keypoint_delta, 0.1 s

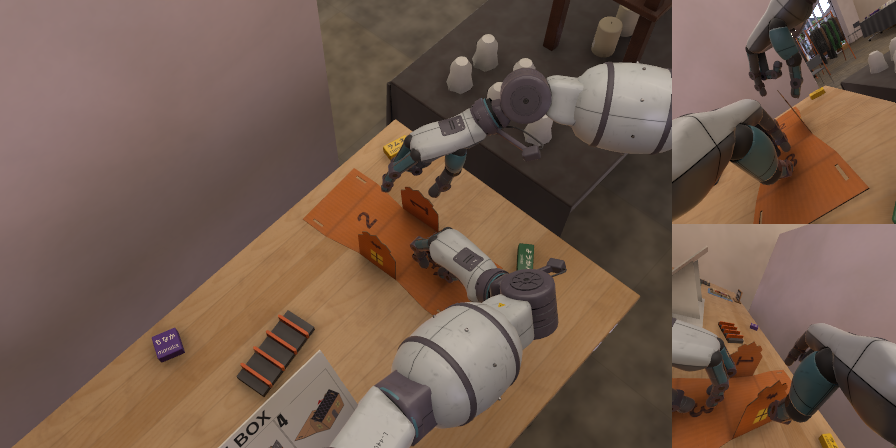R 49 1074 702, -39 90 -17, -91 -41 -10, 48, tips 22 11 153, 21 106 155, 9 54 93. L 90 1163 588, -27 92 28, 64 39 -66, 15, tips 21 -41 153, 30 -76 155, 6 -77 154. Base. Camera 1192, -7 86 50, 100 8 0

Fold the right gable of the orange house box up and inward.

R497507508498501500493494492t500500499i500501500m500500500 L500513501514508484485491514t500522503i500500500m500500500 B500500500
